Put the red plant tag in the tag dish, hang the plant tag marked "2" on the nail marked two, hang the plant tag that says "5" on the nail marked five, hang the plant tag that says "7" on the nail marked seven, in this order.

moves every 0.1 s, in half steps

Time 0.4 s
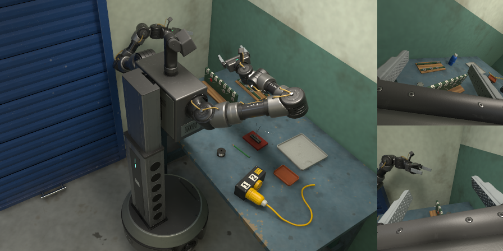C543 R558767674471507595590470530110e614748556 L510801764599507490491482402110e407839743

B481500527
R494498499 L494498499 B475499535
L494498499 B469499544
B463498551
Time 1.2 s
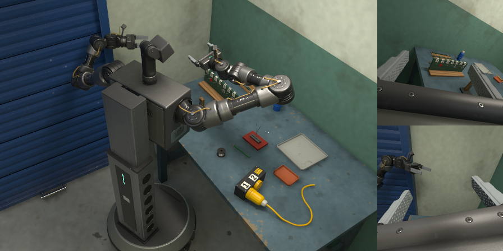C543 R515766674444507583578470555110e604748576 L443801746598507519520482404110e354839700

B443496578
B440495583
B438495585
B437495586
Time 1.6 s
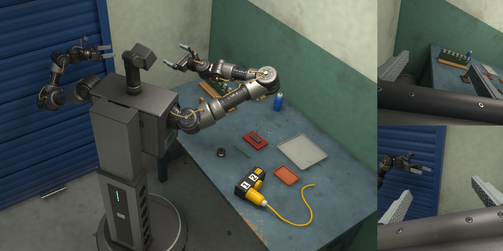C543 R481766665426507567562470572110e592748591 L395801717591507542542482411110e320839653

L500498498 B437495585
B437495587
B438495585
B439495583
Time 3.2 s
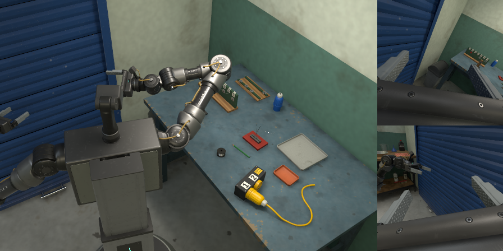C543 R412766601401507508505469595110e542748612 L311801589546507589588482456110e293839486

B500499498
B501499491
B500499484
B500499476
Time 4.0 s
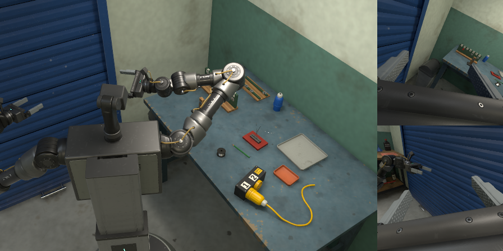C543 R427766605403507522519470593110e556748597 L326801608558507581580482444110e292839505

R500500500 B500499443
B499499437
B499499433
R502498500 L502500500 B500499428
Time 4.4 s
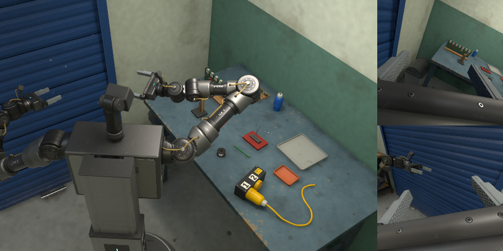C543 R443766605407507537533470589110e570749575 L343801624570507571571482432110e294839530

B500499422
B499499421
B499499417
B499499415
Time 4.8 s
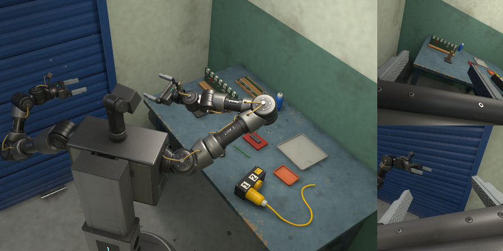C543 R469766601420507559555470578110e582748544 L377801645586507551551482416110e304839562

R500500498 B499499412
L502500500 B499498412
B499498410
B499498410
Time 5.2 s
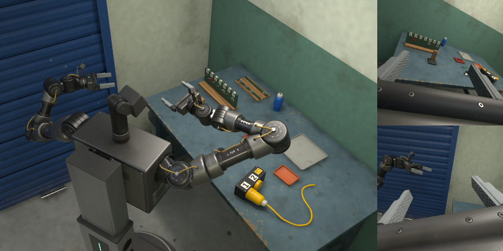C543 R489766592435507576571470564110e588749506 L410801655595507531531482407110e323839594

B499498409
B499498411
B498498412
B498498414
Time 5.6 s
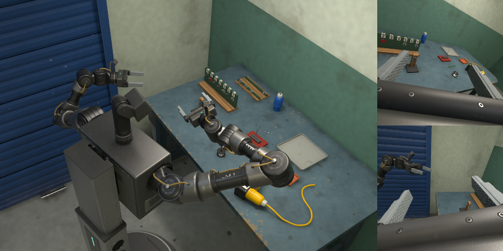C543 R510766576456507590585470544110e584749468 L449801657600507505507482402110e349839620

B498498416
B498498419
B498498422
B499498427
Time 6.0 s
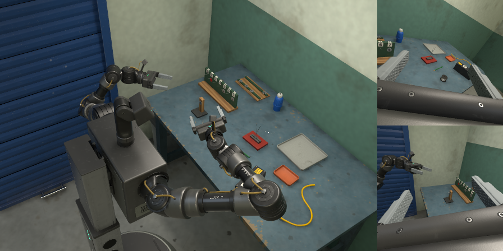C543 R524766557478507597592470523110e571749436 L484801650598507483484482403110e378839637

B499498430
L498500500 B499497438
B498497443
B499497447
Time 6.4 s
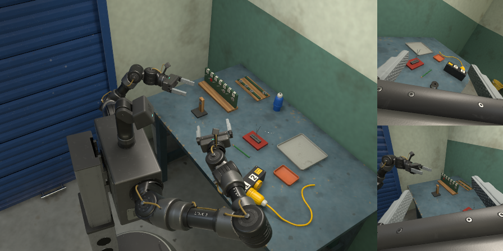C543 R533766539498507600595470504110e556749412 L512801638593507463465482408110e403839646

B499497453
B499497459
L500500502 B499497468
R498500502 B500497472
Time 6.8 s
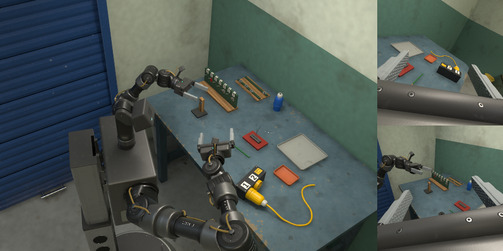C543 R536766528509507599595470493110e544749399 L526801629588507453455482413110e420839649

B500497480
R500500502 B500497488
R500500502 L498500502 B500497495
hold
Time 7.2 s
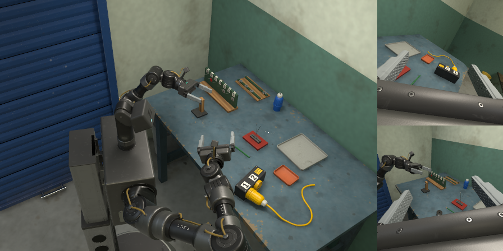C543 R537766525512507599595470490110e540748395 L530801626586507450452482414110e426839650

hold
hold
hold
L505506525500492500460 B500500500
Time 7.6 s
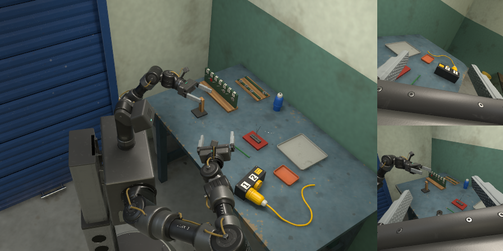C543 R536766525512507599595470490110e540748395 L529801626586507450452482414110e426839649

L508516553502484502460
L512528586502474504460
L514534604501470506460
L516542617501466508460
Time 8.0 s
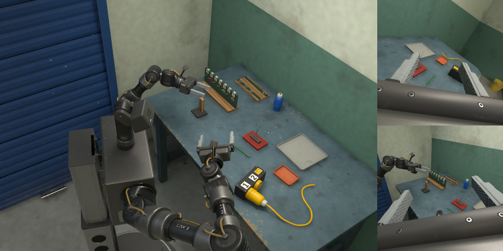C543 R536766525512507599595470490110e539748394 L532806643593510465467481407067e424839649

L514546620503464510460
L512550620505464513471
L510552620505464513500
L510556618504466515500
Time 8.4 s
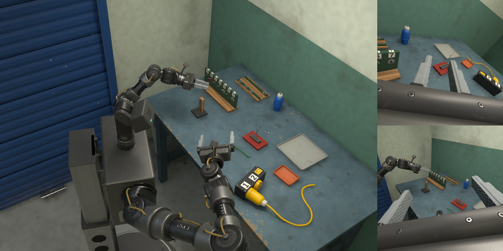C543 R536766525512507599595470490110e540748395 L534816666598518487491482402031e422838649

L508558618502466516500
L507560614502468518500
L505562613504468521500e512484514
L503566611504468521500
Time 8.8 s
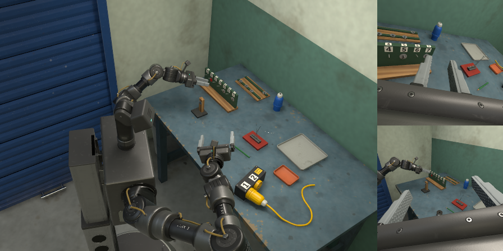C543 R536766525512507599595470490110e540748395 L535827688595529508513484402031e423834652

L501568611503468523500
L501572611503468525500
L499572609503470525500
L497572606503470525500
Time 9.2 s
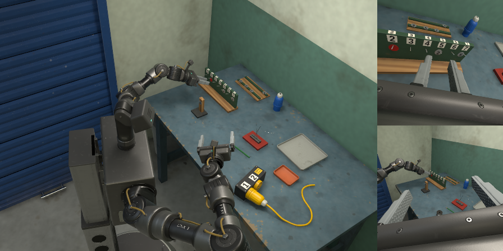C543 R536766525512507599595470490110e540748395 L535841709586543526534489407031e427830655

L498574604501472526500e546474518
L496572602501472526500e556476517
L495572594501474526500e565478514
L495560578501478522500
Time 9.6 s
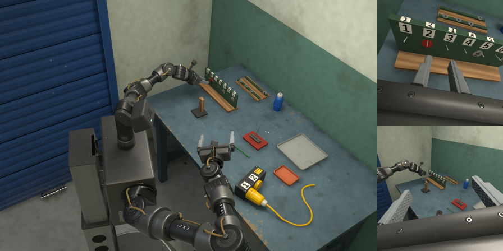C543 R536766525512507599595470490110e540748395 L534855727572556540550496414031e437825658

L497544556502484518500
L498524530501490510500
hold
hold
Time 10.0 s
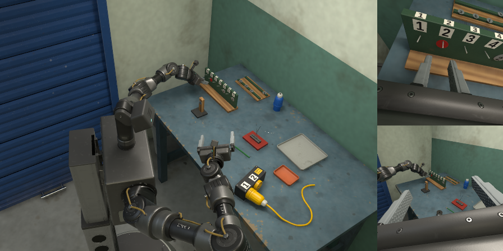C543 R536766525512507599595470490110e540748395 L534860733567560544555500417031e443823659

hold
hold
hold
L513506512502500496500
L526512521505500495500
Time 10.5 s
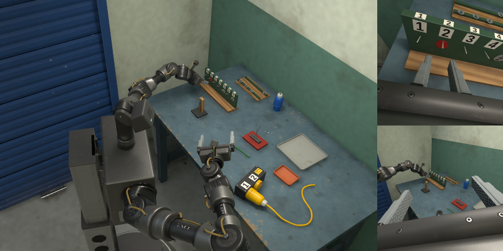C543 R536766525512507599595470490110e540748395 L535860733567560544555500417031e444823659

L535514526
L534510522502500498500
L524504515
L515502508
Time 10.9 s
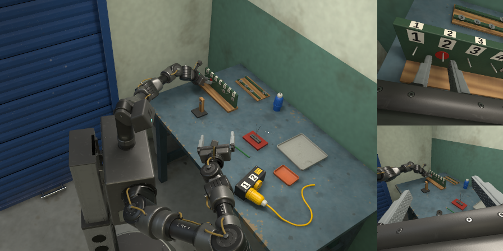C543 R537766525512507599595470490110e540748395 L540862738568558545555500417031e453822659

L507500505
L504500502
hold
hold
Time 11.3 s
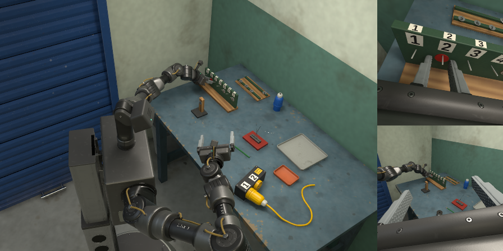C543 R536766525512507599595470490110e540748395 L542862738568558545555500417031e455822659

L502500500500500500491
hold
hold
hold
L500500500500500500496
